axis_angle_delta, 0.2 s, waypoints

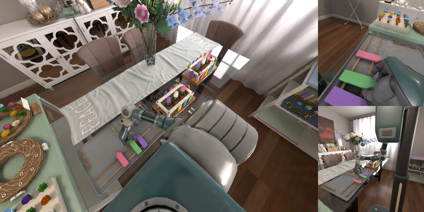R 325 -25 32, -46 2 -89, 4 100 0, 19, tips 15 23 125, 15 70 126, 7 44 73, -10 40 65, -21 39 59. Base. Head -46 60. Camera 99 -51 755, 34 -36 -87, -72 -69 0

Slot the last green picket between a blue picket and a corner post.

position: -0.5 0.1 1.5; rotation: 0.05 1.00 0.00 2.2; gripper: 1.6; thumb: 0.0 0.2 0.0; index: 0.0 -0.2 0.0; middle: 0.0 0.0 0.0; little: 0.0 0.0 0.0
